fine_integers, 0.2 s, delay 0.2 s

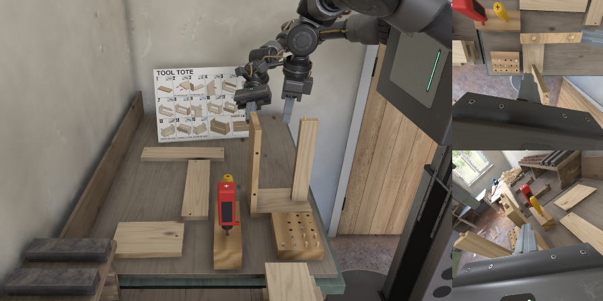R 534 -113 280, 20 91 -36, 90 -31 -30, 0. L 457 25 348, 7 -6 -100, -25 -97 4, 0. Base. Camera 663 853 741, -5 -86 -51, -100 6 1
53439,-11318,27954,-17960,-10177,-9422,0,45690,2510,34772,30674,-3844,1258,0,0,0,0

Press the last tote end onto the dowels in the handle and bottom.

54999,-10411,33456,-21726,-7939,-8031,0,55101,8259,34377,29726,-2997,3450,13,-2,0,-1
